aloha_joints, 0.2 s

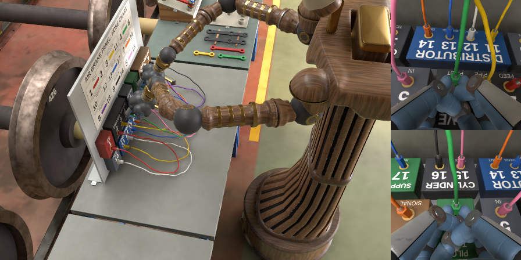R joints 30 91 -106 89 59 -57 26, 888 -98 204, 54 5 -84, 57 71 41, 0, tips 0 28 134, -29 2 101, 6 14 173, -13 -7 172. L joints 26 97 -113 89 62 -55 37, 885 96 203, 54 1 -84, -64 66 -41, 0, tips 0 -28 135, -29 -2 100, 7 -14 172, -13 6 172. Torso joints 439. Base. Camera 222 1337 1705, 17 -62 -77, -98 -22 -4
[0.455, 1.685, -1.980, 1.548, 1.082, -0.956, 0.641, 0.00, 0.000, -0.028, 0.135, -0.029, -0.002, 0.100, 0.007, -0.014, 0.172, -0.013, 0.006, 0.172, 0.522, 1.580, -1.853, 1.550, 1.035, -0.992, 0.453, 0.00, 0.000, 0.028, 0.134, -0.029, 0.002, 0.101, 0.006, 0.014, 0.173, -0.013, -0.007, 0.172, 0.439, 0.000, 0.000, 0.000]

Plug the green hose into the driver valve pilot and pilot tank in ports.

[0.452, 1.684, -1.978, 1.542, 1.082, -0.957, 0.639, 0.00, 0.000, -0.034, 0.122, -0.025, 0.000, 0.113, -0.003, -0.005, 0.167, -0.005, -0.003, 0.168, 0.518, 1.580, -1.851, 1.543, 1.035, -0.992, 0.451, 0.00, 0.000, 0.035, 0.121, -0.025, 0.000, 0.114, -0.003, 0.005, 0.168, -0.004, 0.002, 0.168, 0.439, 0.000, 0.000, 0.000]
